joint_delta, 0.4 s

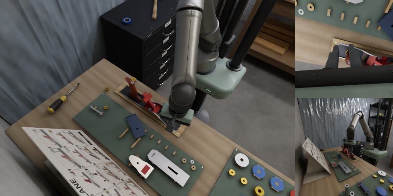R joints 22 28 44 110 -24 53 15, 493 110 939, -1 -1 -100, 34 -94 0, 20. Torso joints 482. Base. Camera 846 237 1639, -46 -34 -82, -62 78 3

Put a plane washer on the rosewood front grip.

R368584492409443522554500 B500500500
